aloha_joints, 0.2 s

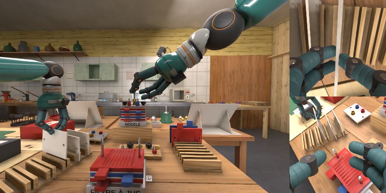R joints 138 58 -127 116 -58 -4 -76, 500 22 300, 40 75 -53, 78 -59 -24, 30, tips 0 -24 145, 12 23 146, -12 23 146. L joints 73 58 -41 67 74 -101 0, 576 370 149, 2 0 -100, -94 34 -2, 0, tips 0 7 145, 12 -8 146, -12 -8 146. Torso joints 471. Base. Head 1 1. Camera 198 1 292, 100 1 -3, 1 -100 0
[1.269, 1.009, -0.715, 1.167, 1.292, -1.756, -0.007, 0.00, 0.000, 0.007, 0.145, 0.012, -0.008, 0.146, -0.012, -0.008, 0.146, 2.412, 1.005, -2.220, 2.026, -1.013, -0.070, -1.325, 0.24, 0.000, -0.024, 0.145, 0.012, 0.023, 0.146, -0.012, 0.023, 0.146, 0.471, 0.000, 0.000, 0.000, 0.014, 0.025]

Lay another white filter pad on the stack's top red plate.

[1.302, 1.019, -0.718, 1.163, 1.309, -1.787, -0.006, 0.00, 0.000, -0.013, 0.132, 0.012, 0.009, 0.138, -0.012, 0.009, 0.138, 2.408, 1.008, -2.216, 2.021, -1.020, -0.061, -1.330, 0.24, 0.000, -0.024, 0.145, 0.012, 0.023, 0.146, -0.012, 0.023, 0.146, 0.471, 0.000, 0.000, 0.000, 0.014, 0.025]
